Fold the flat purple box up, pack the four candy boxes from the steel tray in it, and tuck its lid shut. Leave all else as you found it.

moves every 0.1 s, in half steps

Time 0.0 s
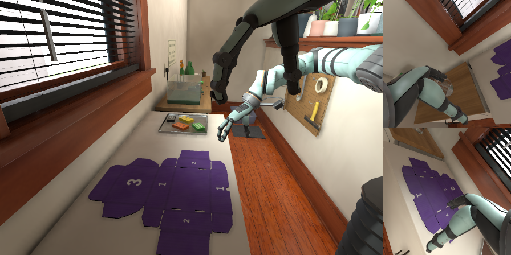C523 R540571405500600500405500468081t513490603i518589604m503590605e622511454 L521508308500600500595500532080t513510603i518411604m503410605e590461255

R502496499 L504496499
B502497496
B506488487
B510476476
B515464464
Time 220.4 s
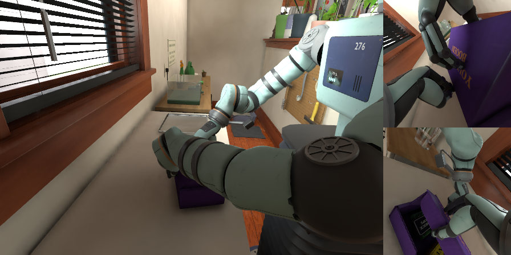C523 R510576378492600495414491449042t515512606i518566606m503567605e563554457 L490587374498599517526517405000t512461598i520458606m503462603e537526289

Rt500515497i500487498m500493499
Rt500507498i500490498
Rt500502499i500492499m500498500
Rt499500500i500495500m500501501
Rt499499500i500497500m500502501
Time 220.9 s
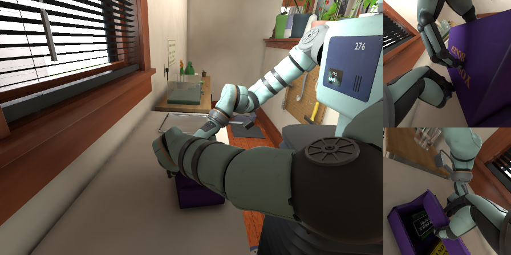C523 R510576377492599494414490449037t515513604i518564605m503562604e564554457 L490587374498599517525517405000t512461598i520458606m503462603e537526289

Rt499499500i500498500
Rt499500500
Rt499500500i500499500
Rm500501500
hold
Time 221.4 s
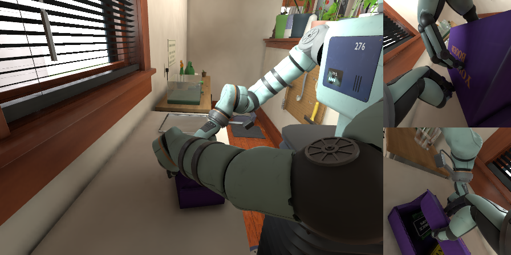C523 R510576377492600495414490449044t515508605i517565605m503564605e564554457 L490587374498599517525517405000t512461598i521457606m503462603e537526289

Rt498502500i500499500
hold
R506502505496500507500
R511504507491500517500 Li501497501
R515506508487500525500i500499500e537516531
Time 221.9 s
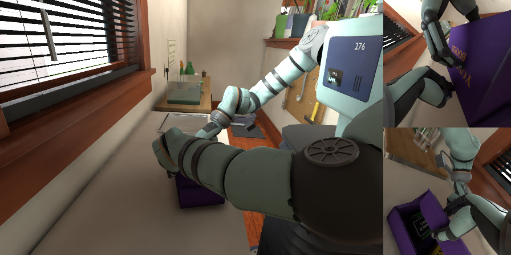C523 R511576378486599491415484450045t515507605i517566605m503564605e567556459 L490587374498599517525517405000t512461598i521457606m503462603e537526289

R517506507485500526500t498502500
R516508505487500521500
R518512505490500516500m500501500
R516514504497500505500 Lt495504502i499500500
R511512501504500493500
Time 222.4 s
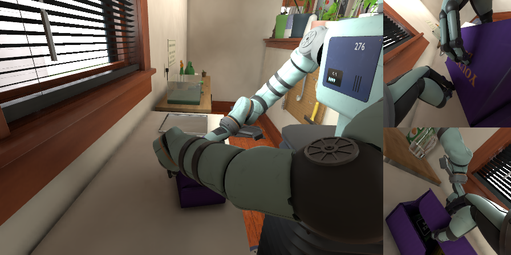C523 R514579379471594482419466452048t514507605i517568606m503566605e576560464 L491587374498599517525517405000t512461598i521455606m503462603e537526289

R506512498511500482500 Li498502500
R503510497515500474500m500498500
R504508499513498479500 Li499502499
hold
R502502499
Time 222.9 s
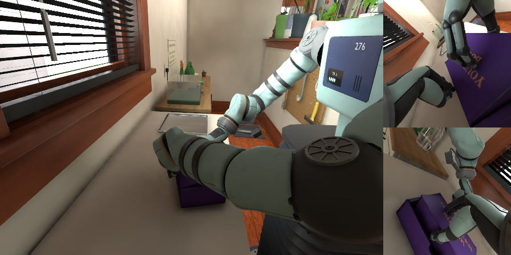C523 R515581379484598490416482450051t515504605i517568605m503567605e571558461 L491587374498599517525517405000t512462599i519457606m503462603e537526289

R502502499501500498500
hold
Ri501497500
R506504500503500495500t498503501i501500501m501501501 Li500499500
R515504500505500490500t498497501i501508501m501509501
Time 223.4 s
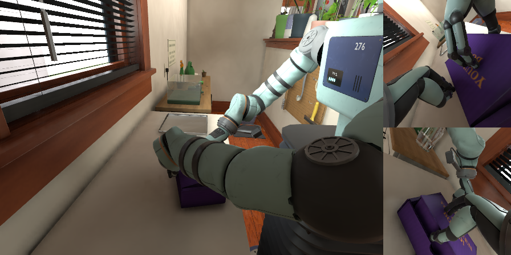C523 R516582379486599491415484450054t514503605i517570606m503569605e571558461 L491587374498599517525517405000t512462599i519458606m503462603e537526289

R518504499507500488500t498491500i501512500m501516500
R518502497507500489500t499490499i500514499m501516500
R523494499505500490500i500513498m500514499
R528482502505498490500i500510498m500509499
R533480505t500499500i500504499m500502500
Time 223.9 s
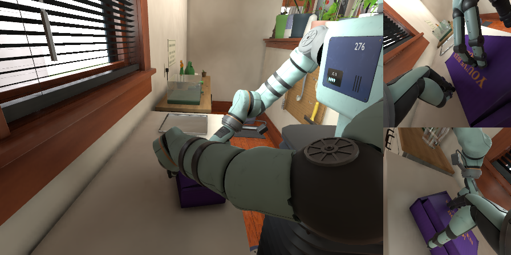C523 R522580379495600496414494449081t513493604i518588604m503589605e571559459 L490587374498599517525517405000t512462599i519457606m503462603e537526289

R538484507501500498500i500499500m500498500
R533502507501500498500i500497501
R524522503501500498500 Li501498501
R513528502501500498500e509502508
R507528502e504500507
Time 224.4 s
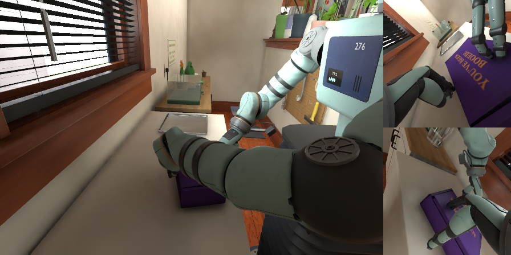C523 R528583380496600497414495449081t513493604i517587605m503588604e575561460 L491587374498599517525517405000t512462599i520456606m503462603e537526289

R504522501i500498501m501497501e503500503
R502514501m501496501
Ri500499500 Li499500500
Rm501495502 Li499501500
R502486499m501494502
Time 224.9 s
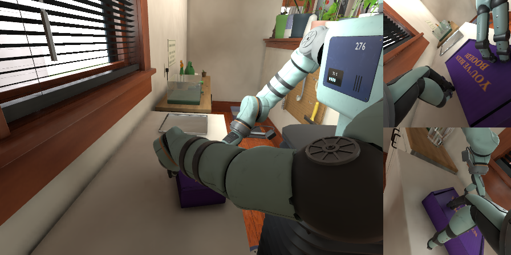C523 R528585381496600497414495449081t513493604i517585605m503588605e576561461 L491587374498599517525517405000t512462599i519456606m503462604e537526289

R502460499m501493502
R500458500m500498501
Rm499501500 Lt495514503m500496502
R502492499m499503499 Lt495513503
Lt495512502
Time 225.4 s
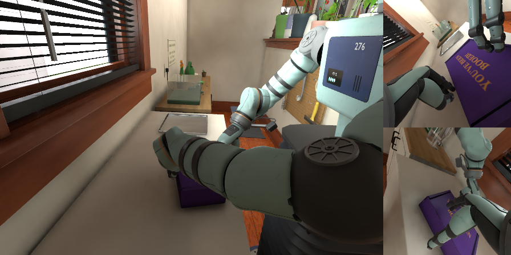C523 R528580380497600498414496449079t513493604i517585605m503584606e574560460 L491587374498599517525517405000t510469600i519456606m503460605e537526289

Lt498506501
R502498501 Lt501503501i500501500
R502488501t500497499i500504499m500503500 L500492500t502501502i499501500
R502462506t500496499m500504500 L494474500t503495499i499508497m500503498
R502440514501498498500 L493452496500498500500t503491498i498508497
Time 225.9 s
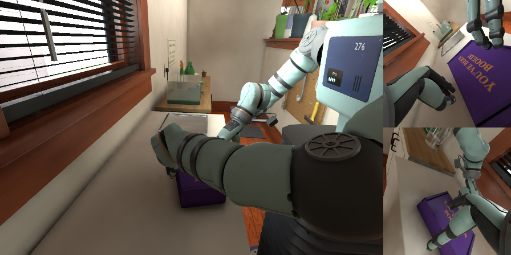C523 R528576381497600498414496449081t513491604i518588604m503588605e573560460 L490585374498599517525517405003t509474602i519459605m503459605e537525289

R502436529501496498500 L498432488498490499500t502505502i500491502m500488502e488444481
R500442542502496499500 L506420479493484498500t501529504i501463504m500467505
R497454553502496499500 L516422470493480498500t501538502i502453501m500457502
R496464562 L526430461493480498500i499464498m500462498
R493472567499498498500 L537442449493480496500t501519497i499478495
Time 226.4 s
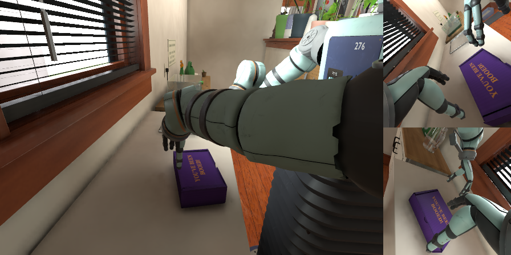C523 R527562395498600498416498446081t513489603i518589604m503590605e570554468 L493564366497599511541511409075t512505604i519417606m503416607e536507279

R492478569499496498500 L545456442493482496500t501508498
R494480569502496499500 L550468437493482496500
R494480569 L554474436493480496500
R494480569502498499500 L555478435493480496500
R492480569501496498500 L555478433493482496500
